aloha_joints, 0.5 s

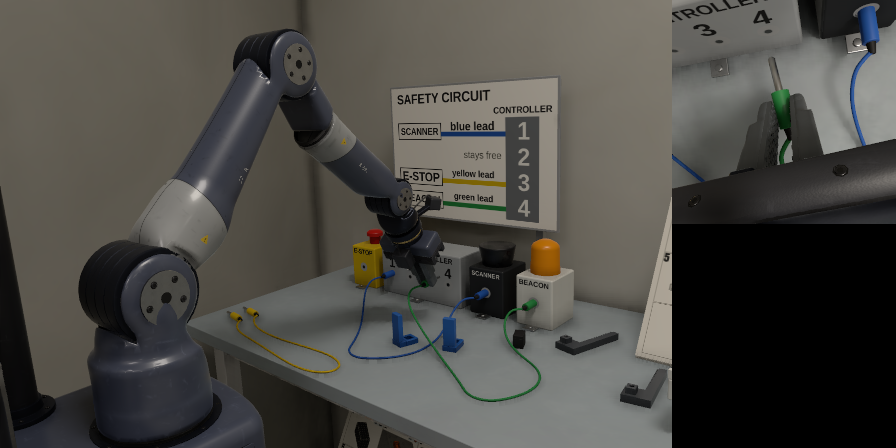R joints -4 49 79 5 20 -8, 680 47 88, 53 7 -84, 12 -99 0, 13. Torso joints 540. Base. Camera -250 -692 462, 67 71 -21, 72 -69 -7
[-0.064, 0.853, 1.376, 0.095, 0.350, -0.134, 0.12, 0.540, 0.000, 0.000, 0.000]

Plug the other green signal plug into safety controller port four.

[-0.112, 0.963, 1.264, -0.176, 0.355, 0.273, 0.00, 0.540, 0.000, 0.000, 0.000]
